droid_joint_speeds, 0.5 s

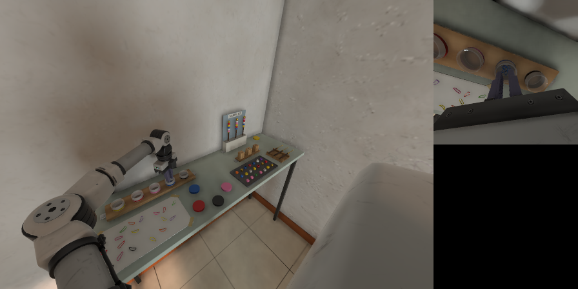R joints -19 95 88 79 85 93 88, 804 -205 46, 0 0 -100, 54 -84 0, 13. Torso joints 538. Base. Camera 241 -56 552, 67 -54 -51, -62 -78 0

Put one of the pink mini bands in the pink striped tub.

[-0.44, 0.01, -0.06, 0.63, -0.03, -0.01, -0.61, 0.84, -0.003, 0.000, 0.000, 0.000]
